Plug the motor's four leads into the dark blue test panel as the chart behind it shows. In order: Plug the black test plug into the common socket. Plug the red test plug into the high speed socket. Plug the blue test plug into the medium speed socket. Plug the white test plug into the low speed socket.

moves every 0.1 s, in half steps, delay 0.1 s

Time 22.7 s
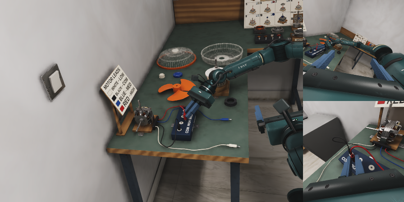C532 R507678490428550452444500583011e619640535 L565612401515509598596476487110e591667317

R481504512
R492508505
R500510500
R500510500
R500510500501500498500
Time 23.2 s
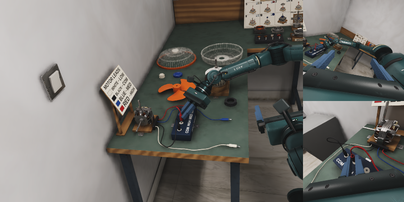C532 R503681492428550452444500583011e616643533 L565612401515509598596476487110e591667317

R502514501
R503514499
hold
hold
R504518500
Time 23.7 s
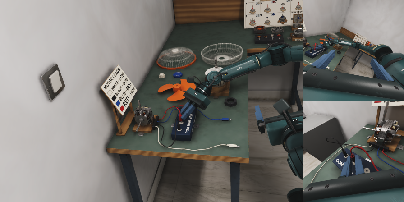C532 R502681492427549452445500583011e615643533 L566612400515509598596476487110e591667317

R504522500
R506528501
R506528501503500495500
R507534500505500491500
R509540501e494496499
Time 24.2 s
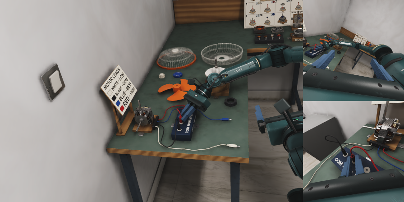C532 R502683492427549452445499584011e616645532 L566612400515509598596477487110e591667317

R509544501505498489500
R511546502
R511548502506498487500
R511546502
R509532501504498490500
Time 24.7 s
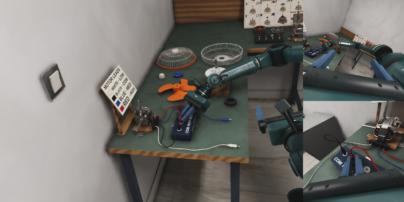C532 R502684492427549452445499584011e615644532 L566612400515509598596477487110e591667317

R506518501501498494500
R504506500500498496500
R503496502501498498500
R503494502
R503494502500500500500
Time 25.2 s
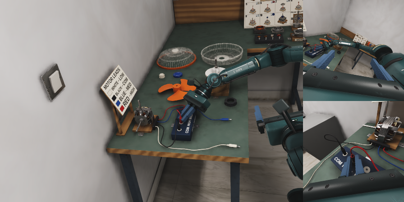C532 R502684492428549452444500583011e615644532 L565612401515509598596476487110e591667317

hold
hold
R503494502500500500513
hold
hold
hold
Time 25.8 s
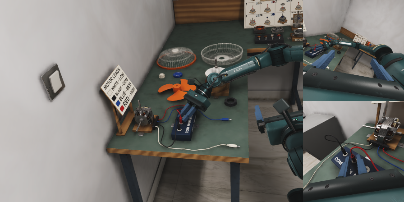C532 R503683493427549452445500583024e616644532 L566612401515509598596476487110e591667317

R500498500501500498500
R509488505501502494500
R519478512503504488500
R533470518503506480500
R542468516503510476500
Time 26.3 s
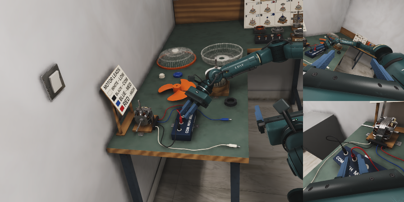C532 R505681494429553453446501584024e617640534 L565612401515509598596476487110e591667317

R538476511505512473500
R529488506506512468500
R526494504505512465500
R527494502507514466500
R529496502507514466500
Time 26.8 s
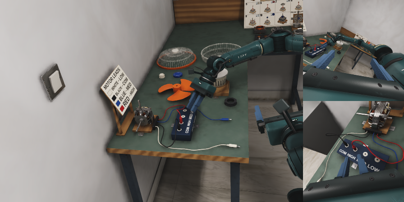C532 R515676497443574464458511590024e618631538 L565612401515509598596476487110e591667317

R532496501507512466500
R532498501507512466500
R532498501507514466500
R531500503507514466500
R534504502505514465500
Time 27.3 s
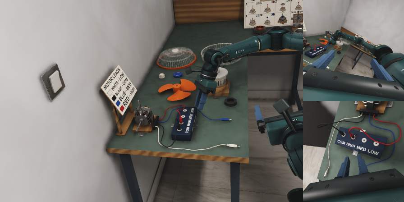C532 R523675497465590475474516595024e614627536 L565612401515509598596476487110e591667317

R534508502505512465500
R532508501507512466500
R532510501507512466500
R535512500507514466500
R535516500507514466500
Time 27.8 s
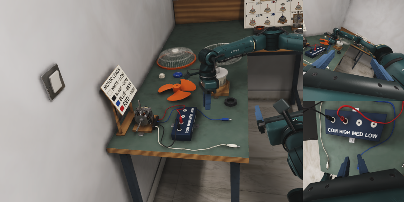C532 R532677498493598483491516598024e608625533 L565612401515509598596476487110e591667317

R534516502507512466500
R534518502508512465500
R534518502507512466500
R535518500507514466500
R535520500507514466500
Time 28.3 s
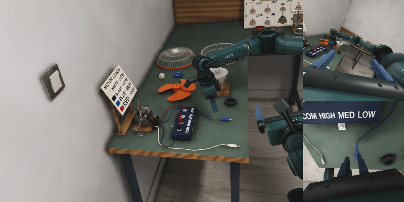C532 R541682499522597489507510599024e602626528 L565612401515509598596476487110e591667317

R534520502507512466500
R534520502506512468500
R527518502505510473500
R519512500504508482500
R510506499502504489500
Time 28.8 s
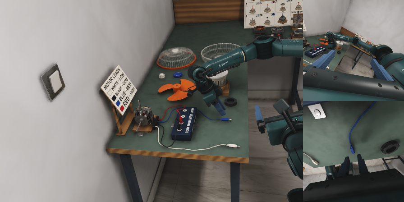C532 R549686499546588490519501598024e597629524 L565612401515509598596476487110e591667317

hold
R500502500
hold
hold
hold
R500512500
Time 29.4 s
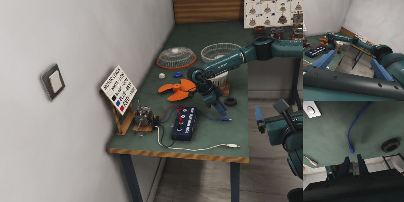C532 R550687499549587490521500598024e596629523 L565612401515509598596476487110e591667317

R498524499
R498530499500498500500
R498528499
R498526499
R500522500500500500495
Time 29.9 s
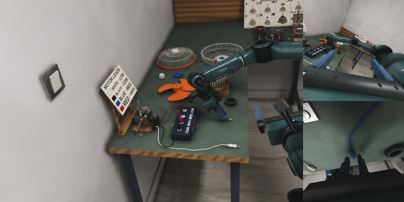C532 R550693499549587490520500598024e595632522 L565612401515509598596476487110e591667317

R500514500
R500508500
R500504500
hold
R500504500500500500481
hold
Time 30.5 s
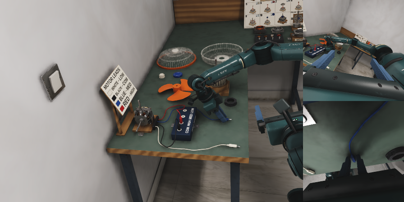C532 R550696499549587490520500598019e595633521 L566612400515509598596476487110e591667317

hold
hold
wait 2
R500486500500498507500e506484513
R497470501499496513500
R490460501497492520500
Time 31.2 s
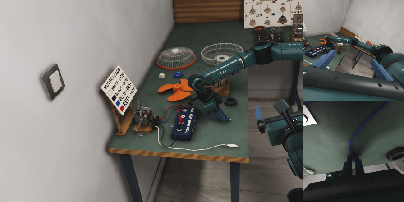C532 R550696499549587490519500598011e595632522 L566612400515509598596476487110e591667317

R483462501496490526500
R478468501494490532500
R477474500493488534500
R472476499494488536500
R469476500494488536500
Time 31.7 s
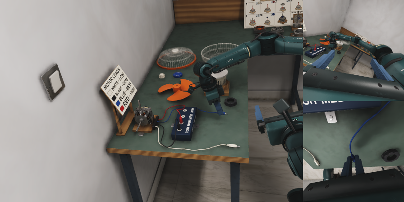C532 R545686499525596490509508599011e602627529 L565612401515509598596476487110e591667317

R471476501494488536500
R471476501494486536500
R471478501494486536500
R469482500494488536500
R471486501494488536500
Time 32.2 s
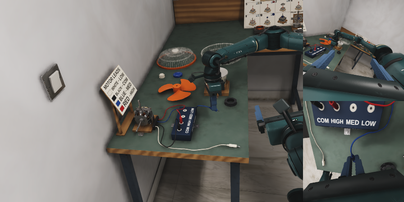C532 R537679499494599486493514599011e611625535 L565612401515509598596476487110e591667317

R471488501494488536500
R469490500494488536500
R469492500494488536500
R467494501494486536500
R467496501494486536500
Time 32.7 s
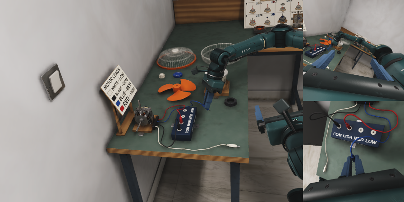C532 R529676499463590478477514596011e620626539 L565612401515509598596476487110e591667317

R467498501495488535500
R467500501495488535500
R467502501494488536500
R467502501494488536500
R467504501494488536500
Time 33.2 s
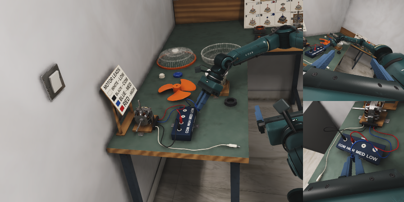C532 R520676499439573468462509592011e625629540 L565612401515509598596476487110e591667317

R469506500492488535500
R476506501494490529500
R481502500498492522500
R489502498500496512500
R496502500500498504500
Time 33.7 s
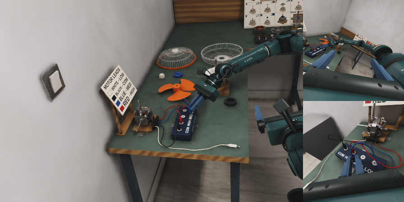C532 R514677499426553459452502588011e626634540 L565612401515509598596476487110e591667317

hold
hold
hold
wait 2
R486508508
R471514517
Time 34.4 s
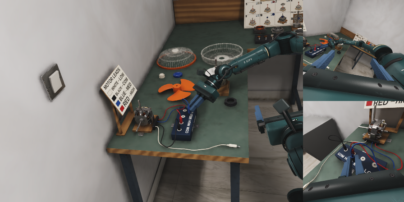C532 R513677499425550457451500587011e626635540 L565612401515509598596476487110e591667317

R467512519
R470504519
R481504512
R492506505
R501510503
